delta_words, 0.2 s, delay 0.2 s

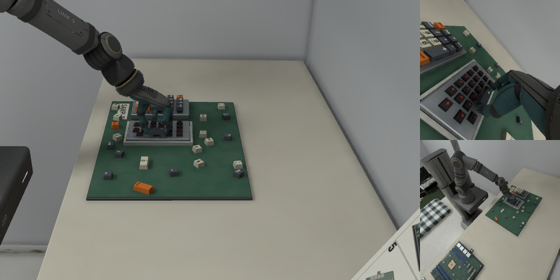R -103 570 1081, 1 100 1, 100 -1 4, 19, tips 13 17 104, 12 60 105, 5 38 53. Base. Camera 607, 1 48 88, 100 -3 0

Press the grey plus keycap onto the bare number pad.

R up 5 tipaway 0 open 1t500499500i500501500m500500500 B500500500
